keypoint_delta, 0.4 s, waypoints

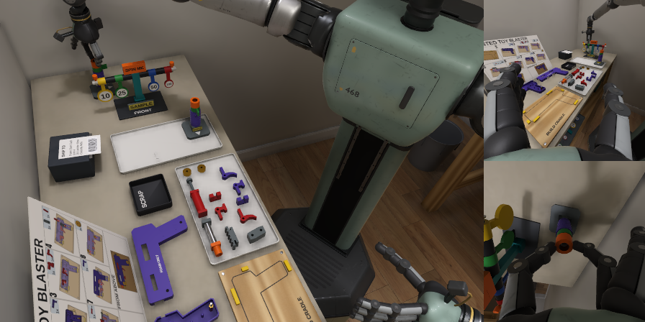R -447 757 1084, 3 100 3, -68 0 73, 23, tips 0 -21 144, 23 99 132, 0 19 146, -23 99 133. L 295 650 288, -86 7 50, 51 10 85, 126, tips 0 76 145, 23 -74 147, 0 -74 147, -23 -74 147. Base. Camera 893, 5 75 65, 100 -7 0

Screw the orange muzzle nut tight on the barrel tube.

R501508500486499509513499491t500534481i500491507m500451466r500491507 L501500500500500499501500499 B500500500
